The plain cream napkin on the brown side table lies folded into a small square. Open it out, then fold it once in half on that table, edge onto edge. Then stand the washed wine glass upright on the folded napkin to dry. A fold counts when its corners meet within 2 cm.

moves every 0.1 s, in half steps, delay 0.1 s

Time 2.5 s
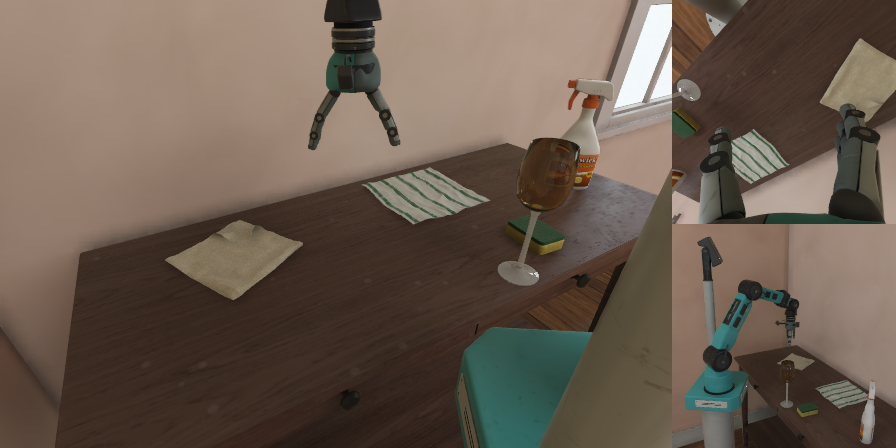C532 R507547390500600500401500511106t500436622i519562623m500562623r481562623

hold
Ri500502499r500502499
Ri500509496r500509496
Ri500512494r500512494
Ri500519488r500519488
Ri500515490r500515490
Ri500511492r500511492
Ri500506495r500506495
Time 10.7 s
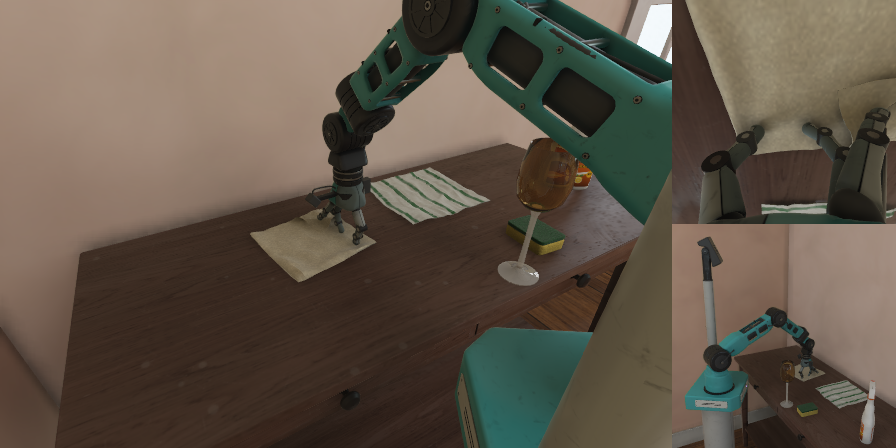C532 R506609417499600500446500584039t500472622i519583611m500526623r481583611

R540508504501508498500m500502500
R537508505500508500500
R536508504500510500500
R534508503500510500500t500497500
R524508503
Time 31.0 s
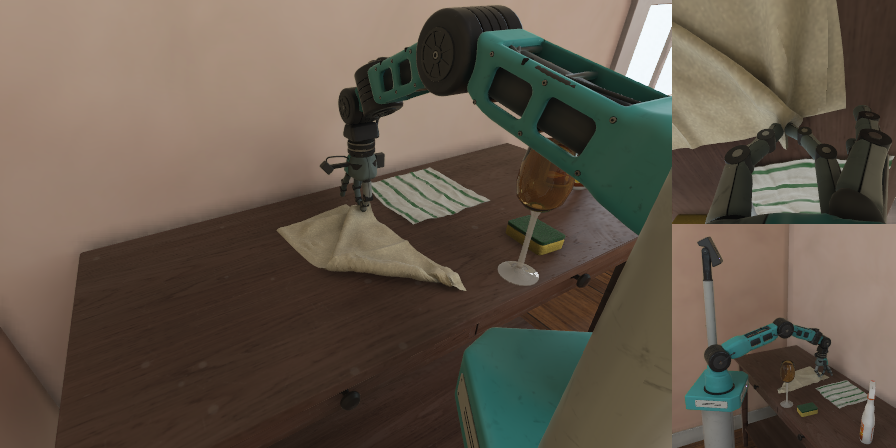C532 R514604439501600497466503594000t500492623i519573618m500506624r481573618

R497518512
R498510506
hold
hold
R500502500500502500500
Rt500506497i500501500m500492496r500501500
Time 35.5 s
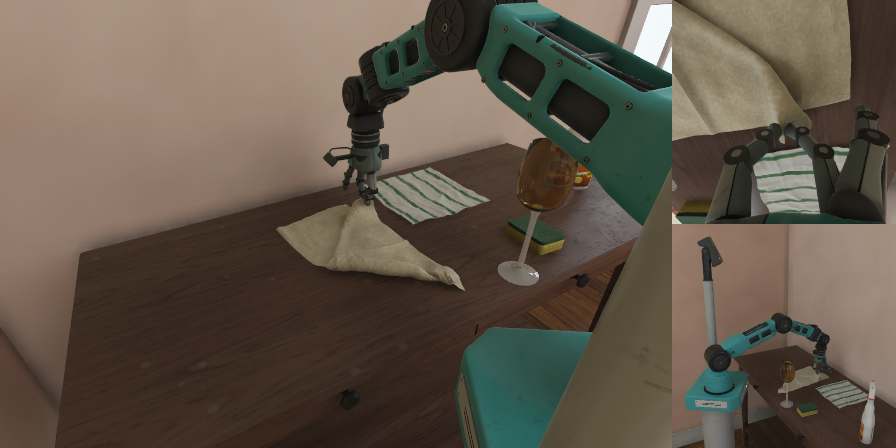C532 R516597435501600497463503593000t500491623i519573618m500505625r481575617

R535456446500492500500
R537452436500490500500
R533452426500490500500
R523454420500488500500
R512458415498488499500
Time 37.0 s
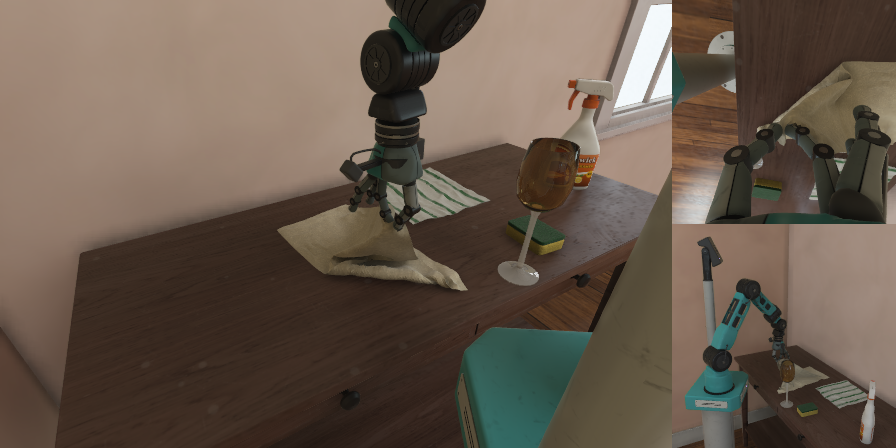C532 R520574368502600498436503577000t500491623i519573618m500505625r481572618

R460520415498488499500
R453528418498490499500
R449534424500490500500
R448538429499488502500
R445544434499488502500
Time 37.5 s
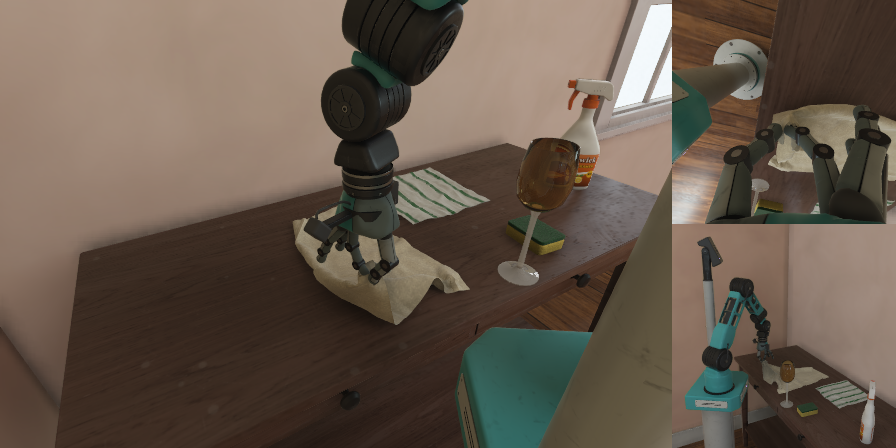C532 R508581345503600499429503570000t500491623i519573618m500505625r481572618

R442552442500490500500
R440558449500492500500
R438560460499492502500
R439560473499494502500
R443556485
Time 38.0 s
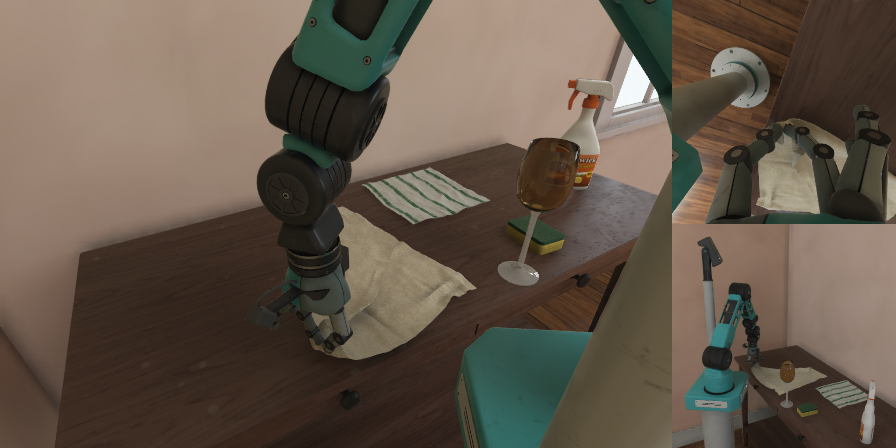C532 R492595330503600498422503563000t500491623i519573618m500505625r481572618

R452546493
R463536498
R478522500
hold
R498500499
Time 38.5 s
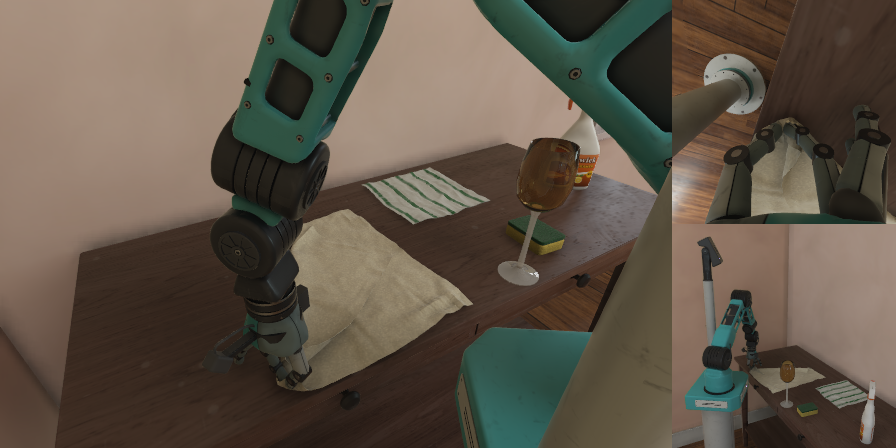C532 R480607328503600498422503562000t500491623i519573618m500505625r481572618

hold
hold
R500498500500512500500
R500498500500524500500
R500500500500530500500
R497500501501534498500
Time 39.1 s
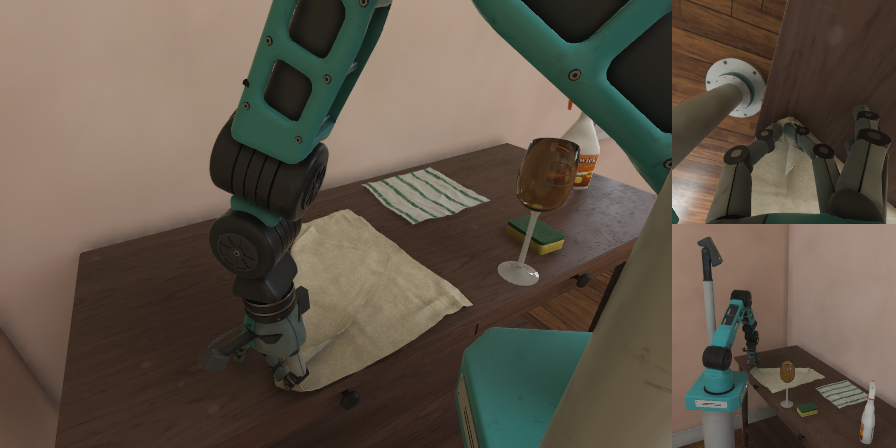C532 R480607328502600498428503569000t500491623i519573618m500505625r481572618

R497498501501536498500
R498498499502536501500
R498500499502536501500
R498500499501536498500
R499498502501536498500
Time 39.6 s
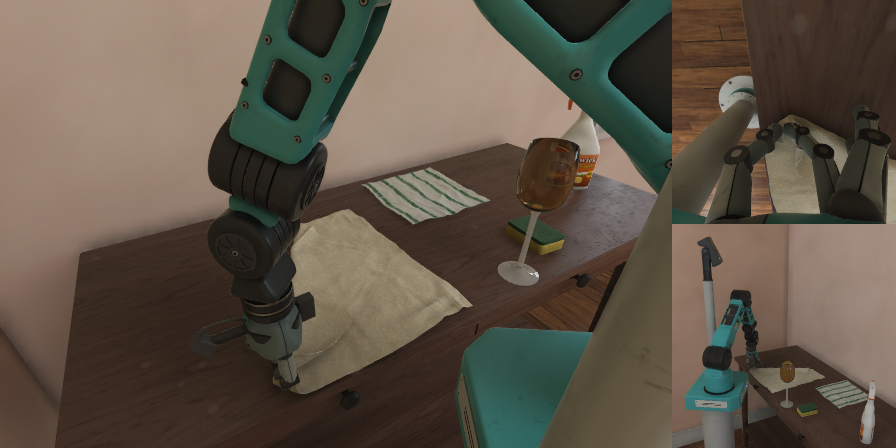C532 R480606327502600499455502589000t500491623i519573618m500505625r481572618

R499498502500536500500
R498498499500536500500
R498500499500536500500
R498500499500536500500
R497498501500536500500
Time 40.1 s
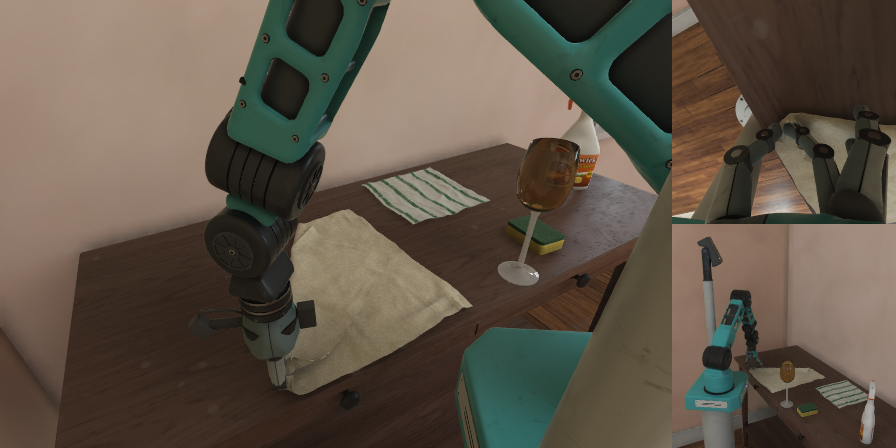C532 R479606327502600498488502599000t500491623i519573618m500505625r481572618

R497498501501536498500
R498500499501536498500
R498500499500536500500
R497498501502536501500
R499498502502536501500
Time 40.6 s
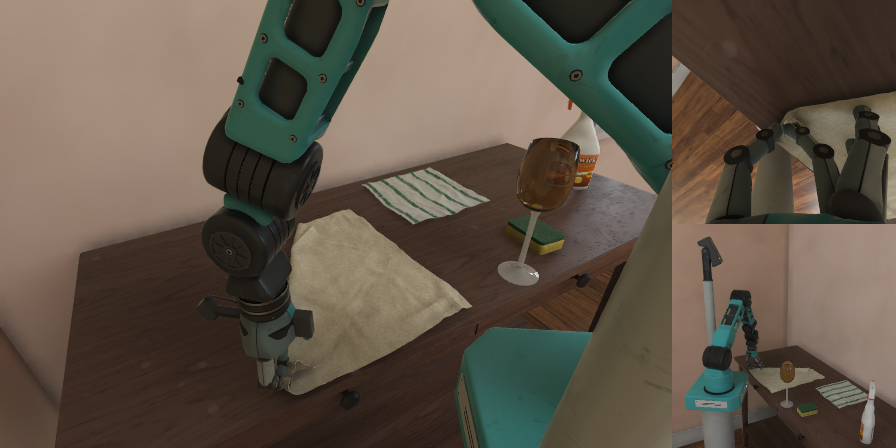C532 R479606327502600498523501597000t500491623i519573618m500505625r481572618

R498498499500536500500
R498500499501536498500
R498500499501536498500
R499498502500536500500
R499498502500534500500
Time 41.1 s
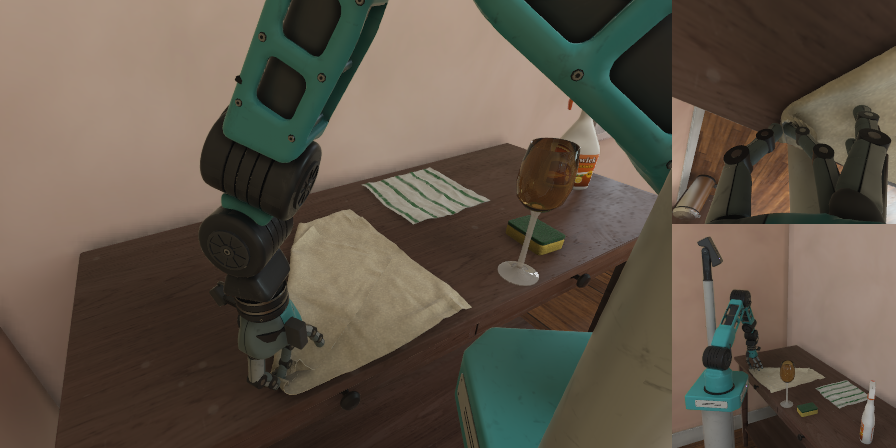C532 R478605327502600499555500583000t500491623i519573618m500505625r481572618

R498500499500530500500
R498500499500524500500m500487494
R500500500500514500500
R500500500
hold
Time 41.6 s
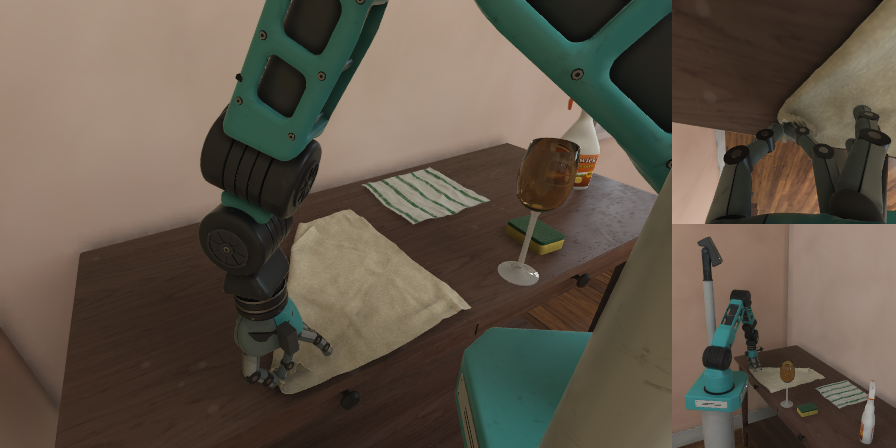C532 R478605327502600498574500567000t500491623i519573618m500505625r481572618

hold
Rt500506497i500501499m500489495r500502500
Rt500499498i500506496m500499497r500507496
Rt500491499i500509494m500511498r500511493
Rt500488499i500509494m500515498r500511492
Rt500489500i500507495m500514500
Ri500506496m500508500
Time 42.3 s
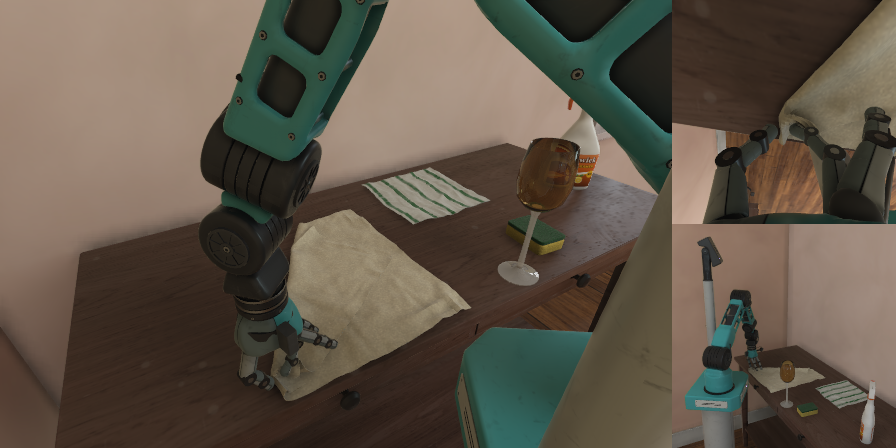C532 R478605327502600498574500567016t500484622i519581612m500515623r481584611

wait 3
Ri500502498
Ri500502498
hold
hold
R502478497t500501500m500499500
R505456496500502500500t500504499i500500499m500494498r500499501
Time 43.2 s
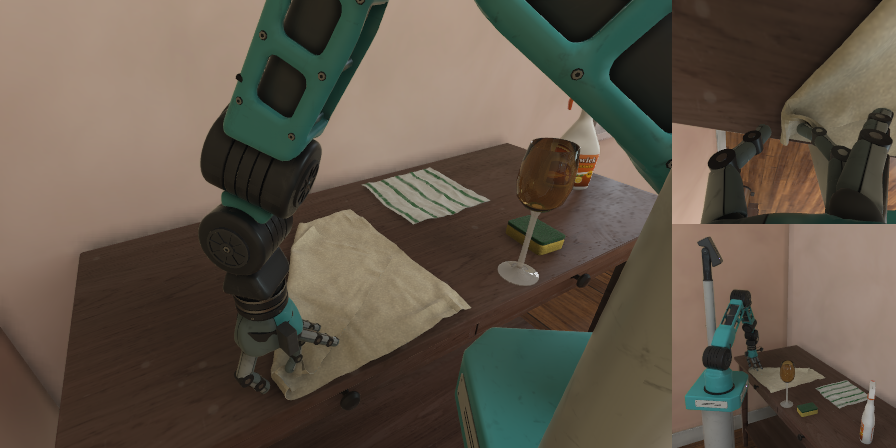C532 R478605327502600498574500567026t500479622i519585610m500520623r481586609

R513444509500508500500t500501500i500502498m500499500r500500499
R525444528500516500500t500502500i500502498m500498500
R539464554502526501500t500504499i500501499m500495499r500499501
R547484575502532501500t500501500i500503497m500499500r500502498
R550494585502536501500m500502501r500503497
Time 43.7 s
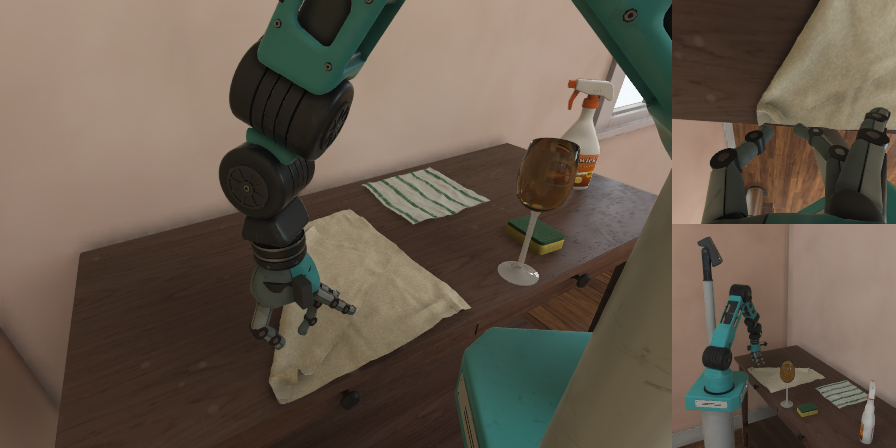C532 R485592336501600499584500554018t500482621i519583611m500515622r481583611

R550496585502536501500i500503497m500503501
R550496585501534503500r500502498
R551498587501534503500
R548506588502534501500r500502498
R546512587502534501500
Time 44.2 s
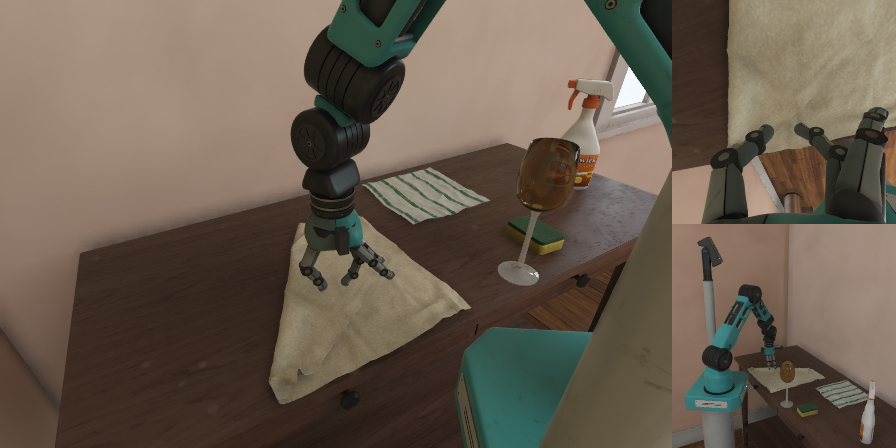C532 R499592359499600500597501523021t500482621i519582612m500517623r481583612

R545518589500532500500i500505495r500502498
R545522589500530500500r500504496
R544524587502530501500
R544522587502530501500i500503497
R539520580501526503500i500503497
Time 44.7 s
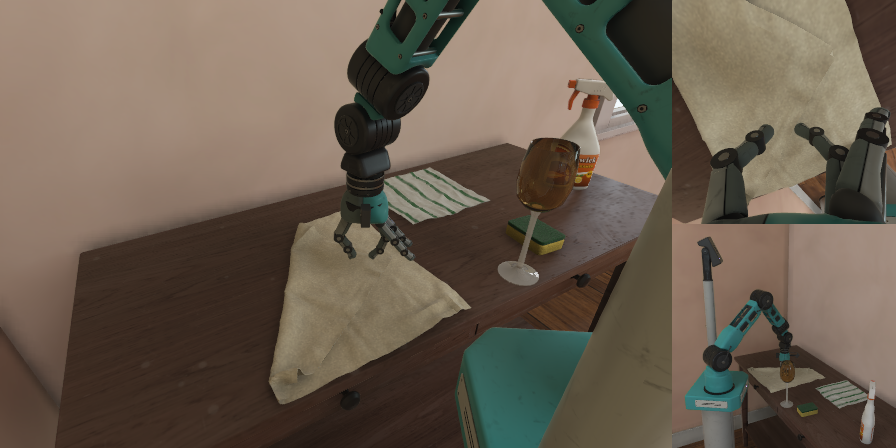C532 R511597384498600500600502493021t500482621i519583611m500517623r481582612

R534518569501522503500
R526514555500518500500
R520512539500514500500
R510506521500508500500
hold
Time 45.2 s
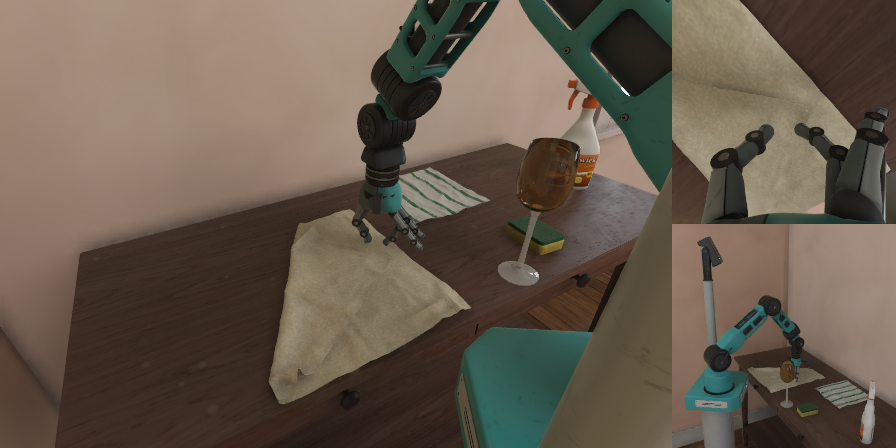C532 R519601399497600500597503475021t500482621i519583612m500517623r481582612

hold
hold
R498512499
R498522499
R500526500
R500526500503500499500
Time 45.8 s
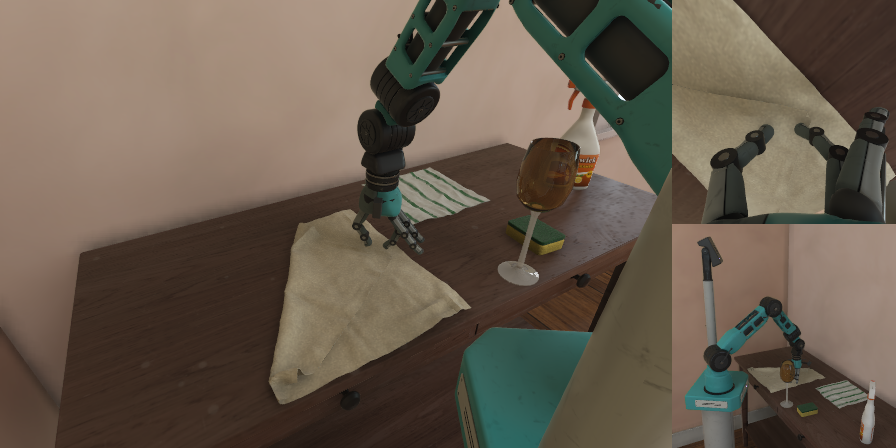C532 R519604400497600501597503475021t500482621i519583612m500517623r481582612

R500522500
R498518499
R500512500
hold
hold
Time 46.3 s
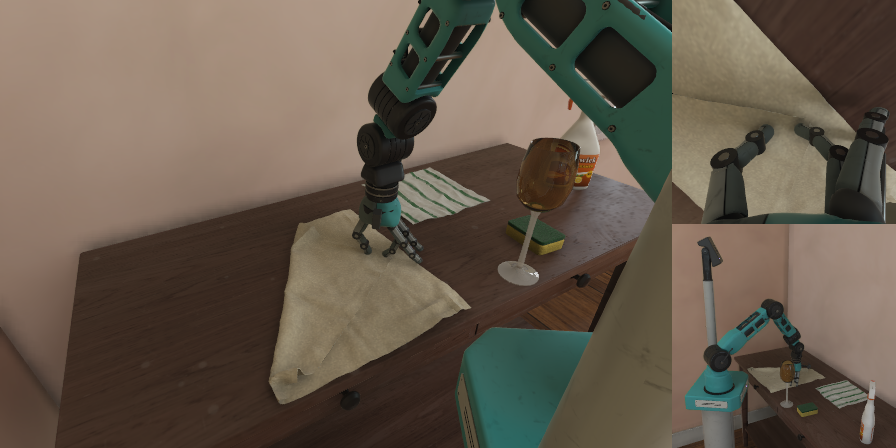C532 R519609400497600502597503475020t500482621i519583612m500517623r481582612

Rt500503500m500498500
Rt500504500m500496500
hold
Rt500504501m500497501
Rt500504501m500497501
Rt500504500m500497501
Rt500506500m500496501
Rt500506499m500495500
Rt500505500m500495500
